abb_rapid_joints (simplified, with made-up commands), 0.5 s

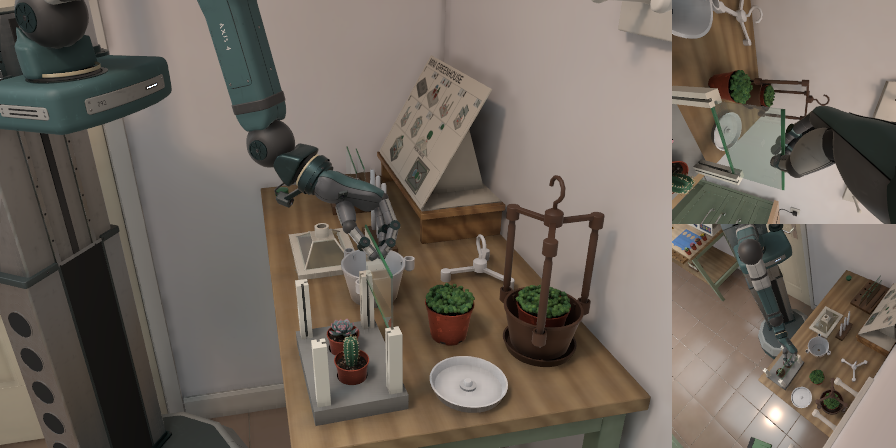R joints 3 58 109 -47 -57, 667 -56 223, 50 -54 -68, 77 63 7, 0, tips 16 39 124, 24 53 125, 6 53 126. Torso joints 916. Base. Camera 940 -798 652, -37 82 -43, 92 39 -5
MoveAbsJ [3.4,58.3,109.0,-47.2,-57.4], v10, fine, tool0;
g_MoveTo 0.0;
Set_thumb [15.5,39.4,124.0];
Set_index [23.9,53.1,125.1];
Set_middle [6.5,52.7,125.9];
Set_torso [916.5];
Set_base [0.0,0.0,0.0];

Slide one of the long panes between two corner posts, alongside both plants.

MoveAbsJ [3.2,61.7,106.9,-48.0,-57.5], v50, fine, tool0;
Set_thumb [15.9,49.2,120.2];
Set_index [22.6,48.5,122.9];
Set_middle [5.9,47.0,123.1];
Set_base [0.1,0.0,0.0];
